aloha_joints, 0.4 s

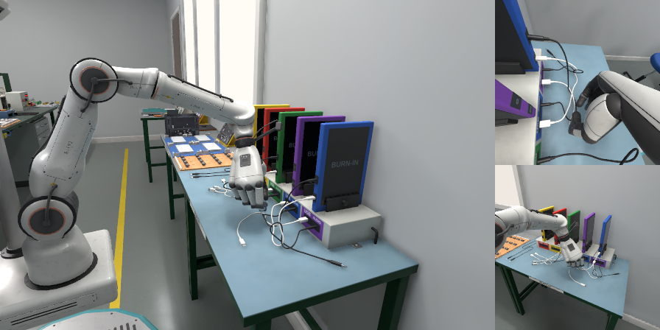R joints 2 17 93 -52 87 115, 639 -126 59, 38 4 -92, -58 -77 -28, 4, tips 24 48 155, 25 86 157, 9 61 105, -14 57 94, -30 55 85. Torso joints 272. Base. Camera 187 -812 452, 47 83 -30, 88 -48 2
[0.040, 0.304, 1.622, -0.907, 1.513, 2.014, 0.03, 0.024, 0.048, 0.155, 0.025, 0.086, 0.157, 0.009, 0.061, 0.105, -0.014, 0.057, 0.094, -0.030, 0.055, 0.085, 0.272, 0.000, 0.000, 0.000]

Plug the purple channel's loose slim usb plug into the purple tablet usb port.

[0.031, 0.348, 1.575, -1.006, 1.771, 2.155, 0.03, 0.024, 0.048, 0.154, 0.025, 0.085, 0.157, 0.008, 0.061, 0.105, -0.014, 0.056, 0.093, -0.029, 0.055, 0.085, 0.272, 0.000, 0.000, 0.000]
